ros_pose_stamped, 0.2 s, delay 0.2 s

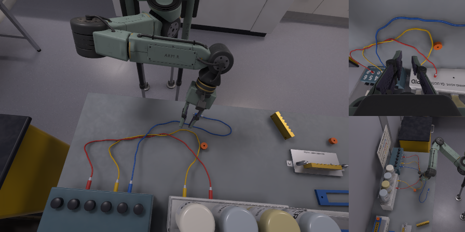R 666 34 120, 39 -31 -87, 41 90 -14, 23. Base. Camera 887 -87 697, -39 12 -91, 14 99 7
pose: {position: {x: 0.6660, y: 0.0339, z: 0.1201}, orientation: {x: 0.189, y: 0.948, z: -0.119, w: 0.228}}
gripper: {position: 0.0227}
base: {forward: 0.0000, left: 0.0000, turn_left: 0.000}

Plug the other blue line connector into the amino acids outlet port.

pose: {position: {x: 0.6406, y: 0.0684, z: 0.1143}, orientation: {x: -0.039, y: 0.975, z: -0.171, w: 0.140}}
base: {forward: 0.0002, left: 0.0000, turn_left: 0.000}
